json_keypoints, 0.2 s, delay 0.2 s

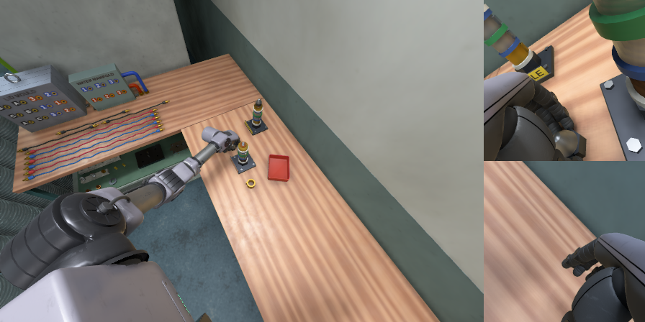R 291 -413 102, 0 0 -100, 100 0 0, 96, tips 15 -12 123, 26 105 124, 5 106 125, -16 106 122, -40 102 103. L 532 486 18, 2 0 -100, -100 0 -2, 31, tips 15 -23 124, 22 -69 126, 5 -69 126, -12 -43 55, -28 -40 51. Base. Head 48 62. Camera 203 47 879, 31 34 -89, 74 -67 0
{"right": {"points": [290.7, -413.4, 222.0, 232.7, -413.4, 102.0, 348.7, -413.4, 102.0], "thumb": [15.0, -12.0, 123.1], "index": [25.9, 105.4, 124.4], "middle": [5.0, 106.3, 125.3], "ring": [-16.1, 106.2, 121.7], "little": [-39.7, 102.0, 103.2]}, "left": {"points": [529.9, 485.4, 137.8, 506.7, 486.0, 17.4, 557.3, 485.9, 18.3], "thumb": [15.2, -23.1, 124.0], "index": [22.4, -68.8, 125.6], "middle": [5.0, -68.8, 125.5], "ring": [-11.8, -43.1, 55.5], "little": [-27.8, -40.2, 50.6]}, "base": [0.0, 0.0, 0.000], "head": [0.834, 1.087]}

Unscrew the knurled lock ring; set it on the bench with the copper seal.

{"right": {"points": [290.8, -413.3, 222.1, 232.7, -413.3, 102.1, 348.7, -413.3, 102.1]}, "left": {"points": [529.8, 479.9, 197.2, 493.6, 482.2, 76.4, 571.0, 479.3, 78.0], "thumb": [15.1, -10.1, 124.3], "index": [23.9, -82.8, 125.7], "middle": [5.0, -83.6, 125.5], "ring": [-11.7, -41.1, 62.9], "little": [-27.0, -37.8, 58.1]}, "base": [-0.1, -0.1, 0.000], "head": [0.832, 1.087]}
